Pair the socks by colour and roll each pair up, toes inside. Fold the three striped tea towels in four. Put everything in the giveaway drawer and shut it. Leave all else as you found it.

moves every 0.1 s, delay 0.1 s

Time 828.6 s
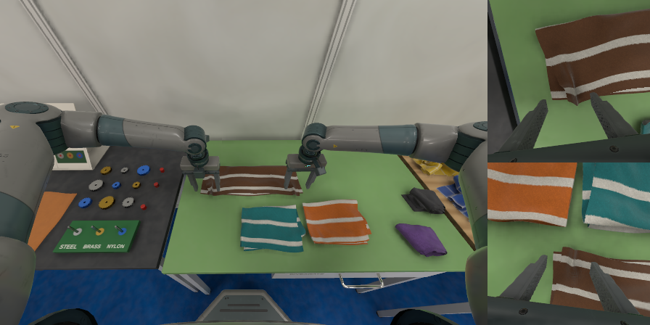C548 R556655363500600500400500498079e627563323 L466655357500600500600500502080e391558330 E500548

Re487494510 L511488500
R496494504 L504494499
hold
hold
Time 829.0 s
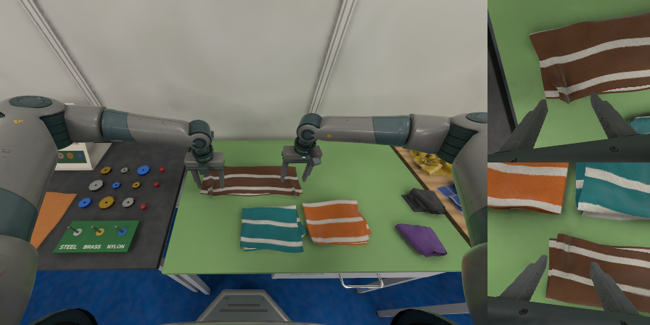C548 R554652366500600500400500498079e624561325 L469652357500600500600500502080e393557331 E500548

hold
R492498516 L509500500
R484498532500500500503 L518500500500499500503
R476497543 L526500500
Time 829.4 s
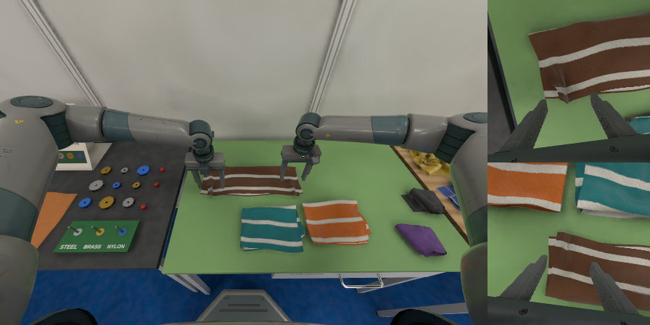C548 R552652371500600500400500498082e621562327 L471653358500600500600500502083e395557333 E500548

R473497545 L528500500
R472497542501500500500 L529500500e528502512
R471498536 L530499499e530502512
R470498529 L531499500e529502511
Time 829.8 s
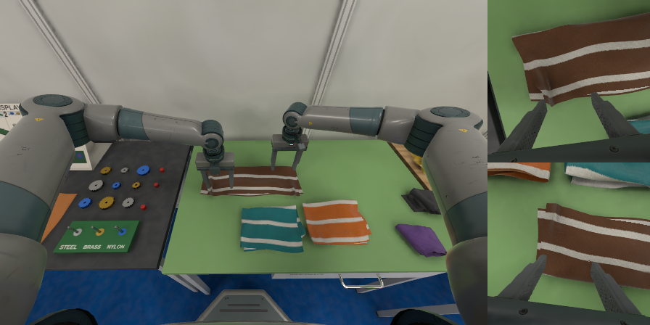C548 R543652384500600499400500498082e609563334 L481653358500600500600500502083e403558336 E500548

R469498522501500500503 L531499500501500500503e528502510
R466500515 L532501500
R464503509 L533503500
R460506505 L535506501
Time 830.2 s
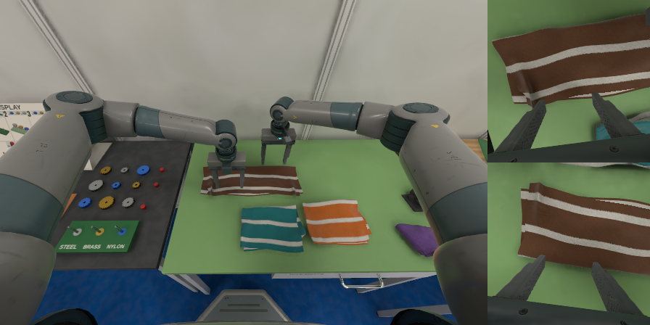C548 R533652390500600500400500498085e597564338 L491653358500600500600500502086e412558339 E500548

R458510503 L536508500
R458513502e459510509 L536510500
R460514501e460509508 L534511500
R465514500 L529511501
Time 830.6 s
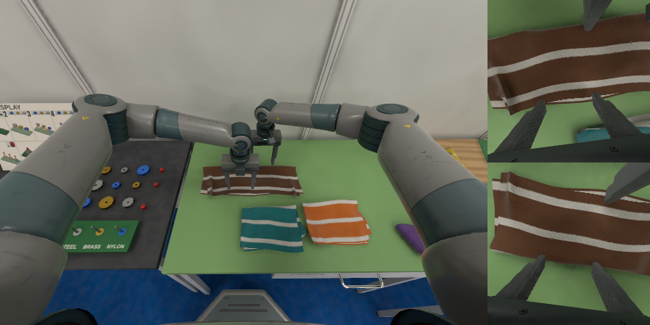C548 R520656391501600500400501498085e585566341 L502656359500600500600500502086e423562341 E500548

R471513500 L523512501
R480512499 L517511501
R486511499 L513510500
R491510499 L509509500
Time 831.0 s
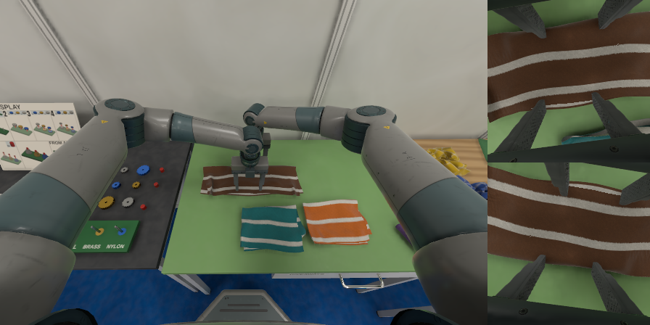C548 R513659392501600500400501498085e579568342 L508659359500600500600500502086e429564342 E500548

R493509498 L507509500
R495509497 L505509500
R497508497500500500497 L503509500e507504500
L502506500e505503500
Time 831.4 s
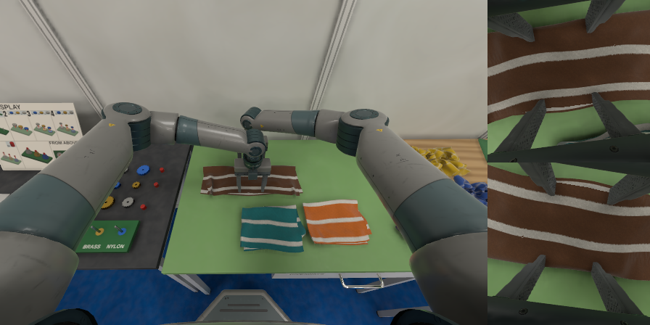C548 R510663391501600500400501498085e576570342 L510662360500600500600500502086e432567342 E500548

R499502498
hold
hold
hold
R499499499501500500503
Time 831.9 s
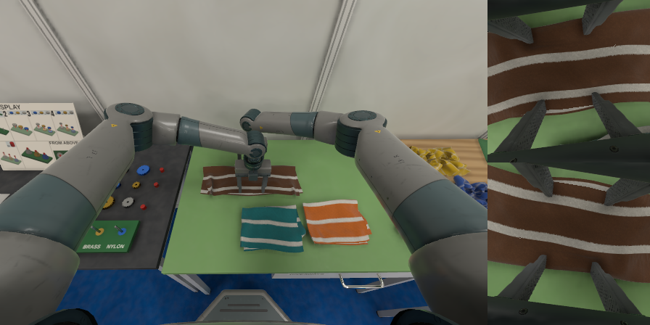C548 R510664391501600500400501498082e575571342 L511664360500600500600500502086e433567342 E500548

hold
R500499499
R500499499500500500497
hold
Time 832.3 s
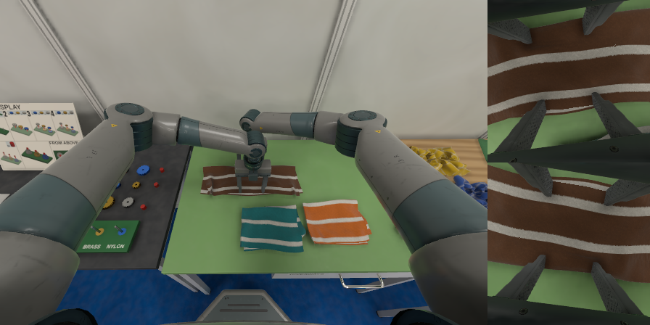C548 R510664391501600501400501498083e575571342 L511664360500600500600500502086e433567342 E500548

hold
hold
R500500499 L500500499
R500502499 L500502499
R500503499500500500503 L500504499
